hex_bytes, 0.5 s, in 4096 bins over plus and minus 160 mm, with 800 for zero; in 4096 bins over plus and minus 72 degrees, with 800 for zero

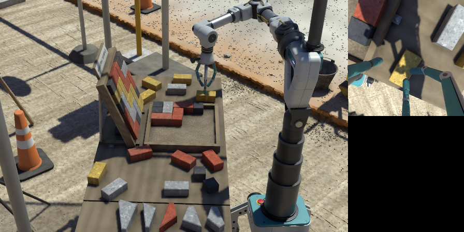R 167 1352 2191, 0 100 2, 9 -2 100, 51, tips 0 -65 199, 14 8 200, -13 8 199. Base. Camera 2288, 0 58 82, 100 0 0

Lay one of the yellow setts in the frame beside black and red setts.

7D58B580080A80180DB65800800800800800800800800800800800800
